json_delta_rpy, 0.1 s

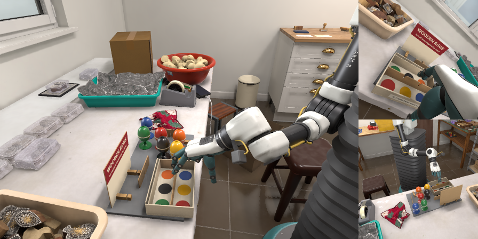R 469 -344 85, 10 -10 -99, 64 -75 14, 96, tips 15 -12 123, 23 104 125, 6 104 126, -10 40 66, -22 39 60. Base. Camera 759 5 546, -49 -70 -52, -81 58 -2

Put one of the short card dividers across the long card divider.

{"arm": {"position": {"x": 1.4, "y": -2.6, "z": 1.7}, "rotation": {"roll": 0.1, "pitch": 0.2, "yaw": 0.0}, "thumb": {"thumb_x": 0.0, "thumb_y": 5.5, "thumb_z": 0.4}, "index": {"index_x": -0.1, "index_y": -6.6, "index_z": 0.2}, "middle": {"middle_x": 0.0, "middle_y": -6.2, "middle_z": -0.4}}}
